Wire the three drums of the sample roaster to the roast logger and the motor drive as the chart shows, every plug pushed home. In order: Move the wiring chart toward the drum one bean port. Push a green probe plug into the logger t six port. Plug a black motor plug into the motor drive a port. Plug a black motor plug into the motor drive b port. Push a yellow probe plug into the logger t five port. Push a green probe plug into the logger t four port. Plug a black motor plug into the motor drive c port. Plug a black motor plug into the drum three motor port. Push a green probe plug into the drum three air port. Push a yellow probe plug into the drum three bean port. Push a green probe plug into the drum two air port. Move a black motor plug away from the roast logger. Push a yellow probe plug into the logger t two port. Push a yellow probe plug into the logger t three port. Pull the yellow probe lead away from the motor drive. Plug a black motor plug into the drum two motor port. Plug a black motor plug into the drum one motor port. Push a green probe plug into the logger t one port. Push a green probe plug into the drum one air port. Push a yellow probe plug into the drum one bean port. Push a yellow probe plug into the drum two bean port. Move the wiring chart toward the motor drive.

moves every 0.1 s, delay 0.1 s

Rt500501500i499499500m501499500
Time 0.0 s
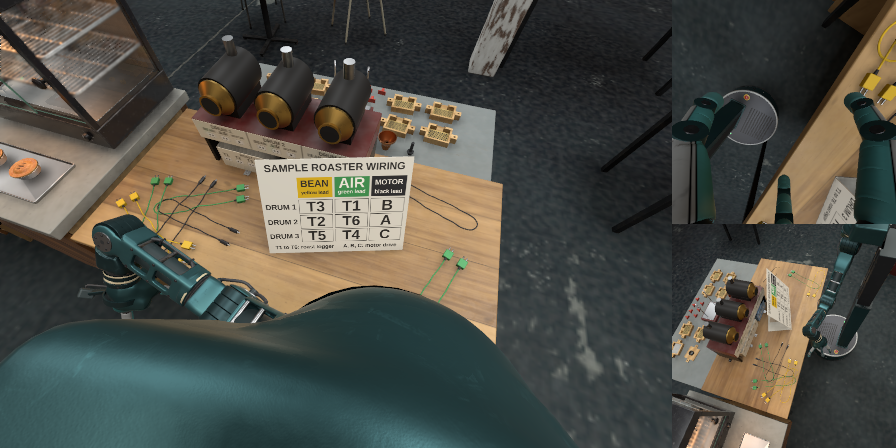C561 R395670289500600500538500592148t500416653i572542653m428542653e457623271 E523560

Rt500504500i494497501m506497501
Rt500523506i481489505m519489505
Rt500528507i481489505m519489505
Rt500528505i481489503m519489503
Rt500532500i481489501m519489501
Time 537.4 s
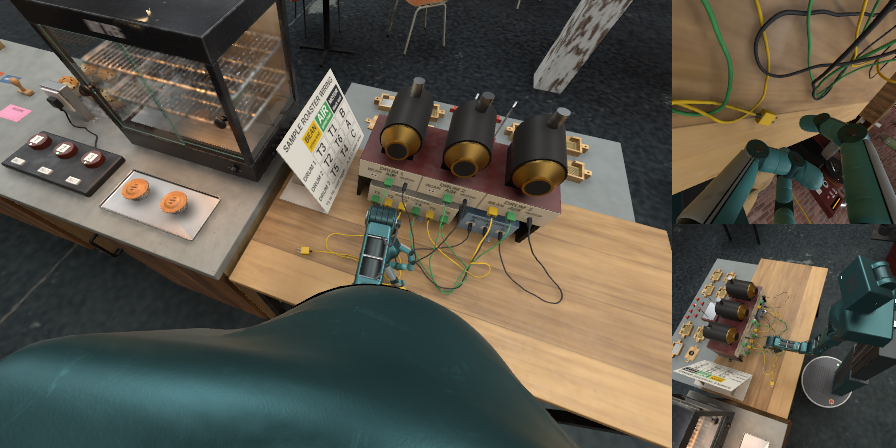C561 R548695314554575462561434456043t500530606i526515652m474515652e511641264 E519560

R498509493500509501500
R499505496500506501500
R500503498500503500500
R500501499
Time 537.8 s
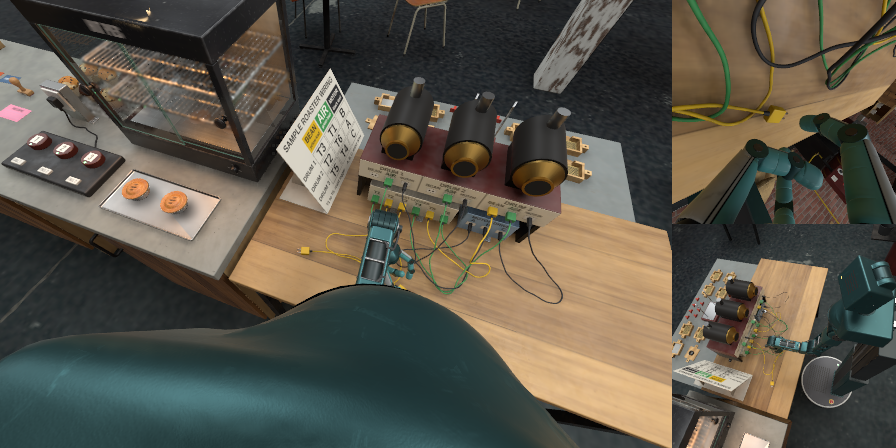C561 R547697312549575457557434450043t500530606i526515652m474515652e511641264 E519560

hold
R500500500500500500500
R500500500
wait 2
R500504500
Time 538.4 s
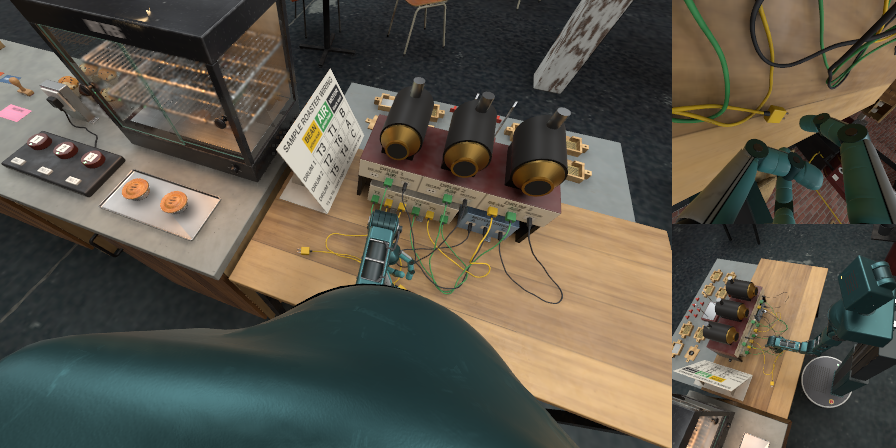C561 R547698312549575457557434450043t500530606i526515652m474515652e511641264 E519560

R501508499500501500500
R501513499500502500500
R501516499
R500517499500501500500
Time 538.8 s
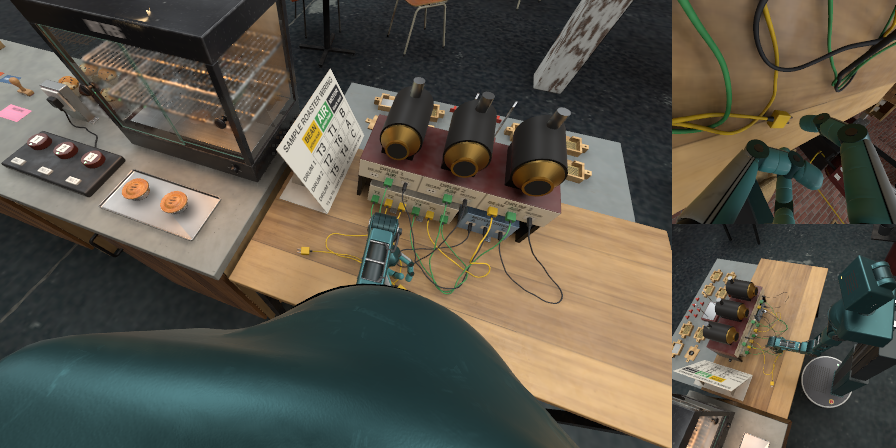C561 R547703311548575456556434450043t500530606i526515652m474515652e511641265 E519560

R500516499
R500513500
R500510500500500500500
R500506500
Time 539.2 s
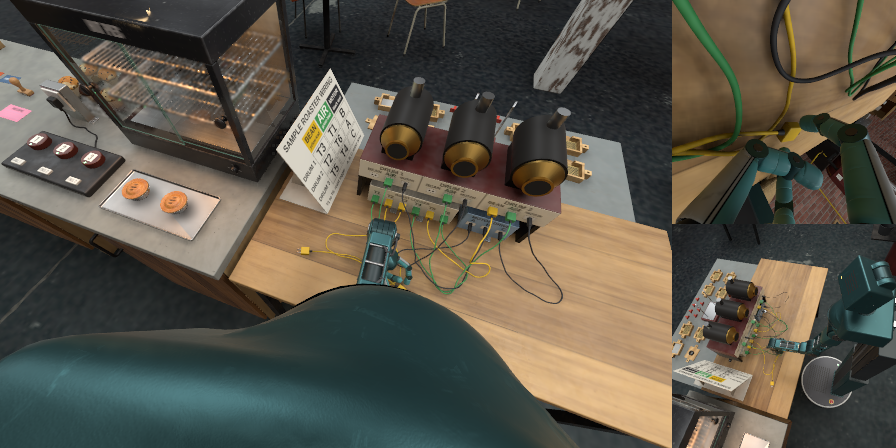C561 R547708311548575455555434449043t500530606i526515652m474515652e512640266 E519560

R500503500
hold
hold
hold
hold
